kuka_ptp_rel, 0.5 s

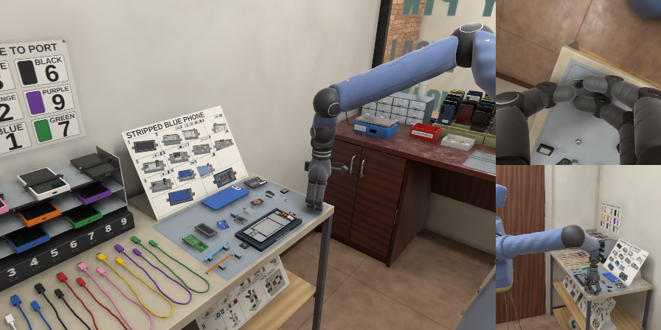R joints 116 43 -126 112 -67 11 38, 714 -280 6, -1 0 -100, -46 89 1, 2, tips 0 -15 159, 15 15 161, -15 5 158. Torso joints 570. Base. Camera 84 557 636, 69 -58 -42, -65 -76 -1

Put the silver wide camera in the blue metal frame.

PTP_REL {A1 0.08, A2 -2.73, A3 2.80, A4 -0.92, A5 -1.62, A6 1.46, A7 8.13}
GRIP(0.0)
